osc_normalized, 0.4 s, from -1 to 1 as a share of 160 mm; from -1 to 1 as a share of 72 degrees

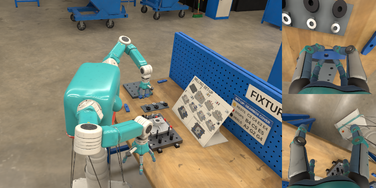R 288 -357 166, -1 0 -100, -17 98 0, 126, tips 0 -73 123, 72 0 123, 0 72 123, -72 0 123. L 286 387 66, 0 0 -100, -14 -99 0, 34, tips 0 23 122, 23 0 122, 0 -24 122, -24 0 123. Base. Camera 287 -1224 1079, -1 85 -53, 100 5 6

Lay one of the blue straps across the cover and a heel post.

[0.000, 0.000, 0.000, 0.000, 0.000, 0.000, -1.00, 0.000, 0.000, 0.000, 0.000, 0.000, 0.000, 0.000, 0.000, 0.000, 0.000, 0.000, 0.000, 0.241, -0.552, 0.307, 0.000, -0.001, 0.280, 0.70, 0.000, 0.000, 0.000, 0.000, 0.000, 0.000, 0.000, 0.000, 0.000, 0.000, 0.000, 0.000, 0.000, 0.000, 0.000]
